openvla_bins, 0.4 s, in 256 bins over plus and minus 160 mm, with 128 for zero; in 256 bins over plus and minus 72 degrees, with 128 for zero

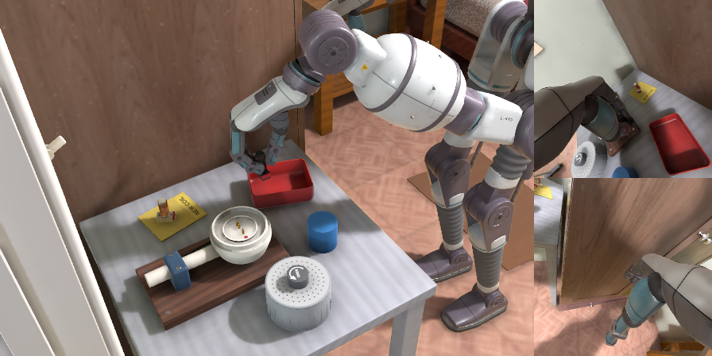R 177 -309 1513, 6 75 66, -99 -4 13, 119, tips 21 -14 152, 30 130 154, 6 130 155. L -10 -36 1104, 6 75 66, 96 -22 17, 8, tips 22 -43 153, 30 -74 154, 6 -67 154. Base. Camera 1659, -6 -75 -66

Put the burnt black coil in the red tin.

128 128 128 128 128 128 255 128 128 128 128 128 128 128 128 128 150 108 179 128 128 128 0 128 127 128 128 128 128 128 128 128 128 128 128
